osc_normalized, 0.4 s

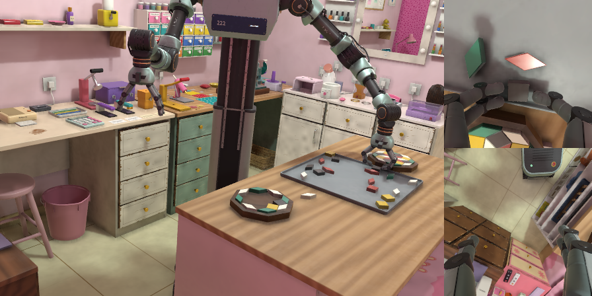R 553 -282 242, 0 0 -100, 0 100 0, 126, tips 0 -75 146, 12 74 147, -12 74 147. L 250 636 19, 0 0 -100, -39 -92 0, 40, tips 0 29 129, 12 -28 130, -12 -28 130. Base. Camera 1966 139 629, -94 -8 -33, -12 99 8

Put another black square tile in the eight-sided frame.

[-0.002, 0.000, 0.001, 0.000, 0.000, 0.000, -1.00, 0.000, 0.000, 0.000, 0.000, 0.000, 0.000, 0.000, 0.000, 0.000, 0.000, -0.001, -0.010, 0.000, 0.000, 0.000, 0.35, 0.000, 0.000, 0.000, 0.000, 0.000, 0.000, 0.000, 0.000, 0.000, 0.000, 0.000, 0.000]
